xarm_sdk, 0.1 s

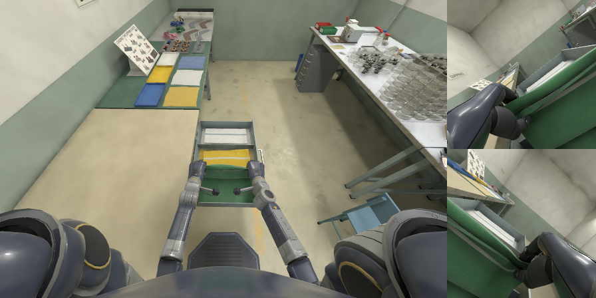R 483 -135 816, 51 2 -86, 86 4 51, 5, tips 12 32 125, 20 51 126, 4 52 126, -13 48 122, -28 48 110. L 484 106 807, 51 -4 -86, -86 5 -51, 5, tips 20 -38 123, 22 -60 125, 5 -56 124, -13 -53 122, -28 -56 109. Base. Head 0 54. Camera 106 0 1519, 58 0 -81, 0 -100 0
right.set_servo_cartesian([482.6, -135.4, 816.4, 149.2, 0.3, 92.3])
right.set_gripper_position(40)
right.move_thumb(11.8, 32.3, 125.3)
right.move_index(20.0, 51.3, 125.8)
right.move_middle(4.2, 52.3, 126.4)
right.move_ring(-12.6, 47.6, 122.3)
right.move_little(-27.9, 48.4, 109.6)
left.set_servo_cartesian([484.5, 105.8, 807.4, -149.5, -0.3, -93.8])
left.set_gripper_position(41)
left.move_thumb(20.4, -38.4, 122.7)
left.move_index(21.8, -59.8, 125.4)
left.move_middle(4.6, -56.1, 123.9)
left.move_ring(-12.9, -53.4, 121.7)
left.move_little(-28.0, -55.6, 109.4)
base.move(0.0, 0.0, 0.0)
head.move(0.0, 54.4)

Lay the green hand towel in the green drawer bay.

right.set_servo_cartesian([469.6, -135.6, 801.3, 149.2, 0.2, 92.3])
right.set_gripper_position(1)
right.move_thumb(17.1, 56.9, 117.3)
right.move_index(19.8, 38.4, 120.6)
right.move_middle(4.5, 44.5, 122.6)
right.move_ring(-12.7, 47.0, 122.0)
right.move_little(-27.8, 49.0, 109.5)
left.set_servo_cartesian([474.2, 106.6, 795.6, -149.4, -0.3, -93.8])
left.set_gripper_position(0)
left.move_thumb(17.0, -51.6, 117.6)
left.move_index(20.9, -48.8, 121.5)
left.move_middle(4.3, -54.5, 123.0)
left.move_ring(-12.9, -53.3, 121.7)
left.move_little(-27.9, -56.0, 109.4)
head.move(0.1, 54.4)
